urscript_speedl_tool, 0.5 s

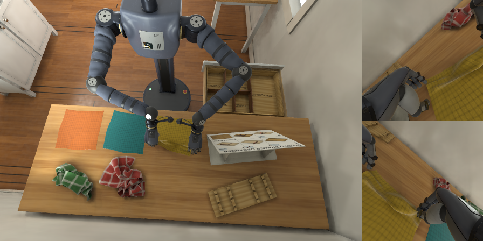R -135 989 182, 0 100 -3, -5 -3 -100, 0, tips 15 40 125, 21 50 126, 3 50 125, -12 47 122, -28 49 110. L 73 1004 162, 0 100 -2, 13 2 99, 39, tips 12 -19 122, 25 -73 128, 3 -73 126, -13 -74 121, -28 -74 109. Base. Camera 1202, 1 95 30, 100 -1 0

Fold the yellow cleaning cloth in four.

speedl(in_tool([0.000, 0.000, 0.000, 0.00, 0.00, 0.00]), a=5) # right
rq_move(255) # right
set_thumb([0.000, 0.000, 0.000]) # right
set_index([0.000, 0.000, 0.000]) # right
set_middle([0.000, 0.000, 0.000]) # right
set_ring([0.000, 0.000, 0.000]) # right
set_little([0.000, 0.000, 0.000]) # right
speedl(in_tool([0.017, -0.032, 0.024, 0.00, 0.02, 0.14]), a=5) # left
rq_move(150) # left
set_thumb([0.003, -0.002, 0.002]) # left
set_index([-0.006, 0.002, -0.002]) # left
set_middle([0.000, 0.000, 0.000]) # left
set_ring([0.000, 0.000, 0.000]) # left
set_little([0.000, 0.000, 0.000]) # left
set_base([0.000, 0.000, 0.000])
